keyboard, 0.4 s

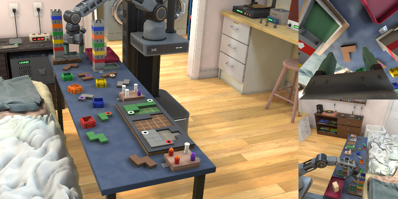R -390 624 1944, 1 100 1, 98 0 -21, 72. Base. Camera 707, 1 42 91, 100 -3 0

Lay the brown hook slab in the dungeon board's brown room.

> a9 f32 s23 e2
